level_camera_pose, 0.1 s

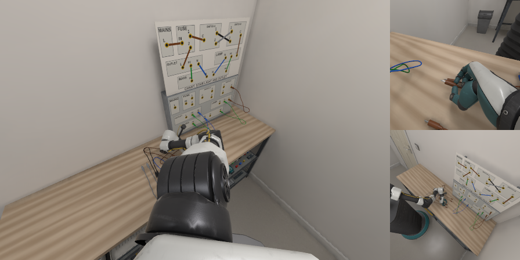R -1 712 568, 37 77 53, 70 15 -70, 0, tips 17 36 106, 19 56 108, 7 44 63, -10 41 56, -22 41 51. Base. Head -84 43. Camera 750, 0 68 73, 100 0 0
R500678392537577553570515430000t500500500i500500500m500500500r500500500l500500500 B500500500 E500500

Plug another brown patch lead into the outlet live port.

R499674395542565564559534427000t502508496i501492495m500501499r500502499l500501500 E501500
